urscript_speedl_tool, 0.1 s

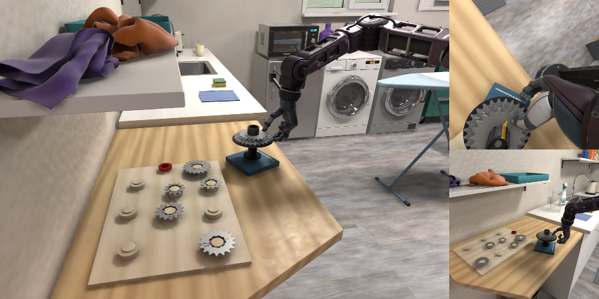R 140 359 849, -66 71 -25, 66 71 24, 36, tips 13 15 105, 20 64 105, 5 64 105, -9 34 55, -18 33 50. Base. Camera 1335, 0 44 90, 100 0 0

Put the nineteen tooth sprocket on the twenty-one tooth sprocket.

speedl(in_tool([0.001, 0.000, -0.043, 0.00, 0.00, 0.00]), a=5)
rq_move(140)
set_thumb([0.000, 0.000, 0.000])
set_index([0.000, 0.000, 0.000])
set_middle([0.000, 0.000, 0.000])
set_ring([0.000, 0.000, 0.000])
set_little([0.000, 0.000, 0.000])
set_base([0.000, 0.000, 0.00])
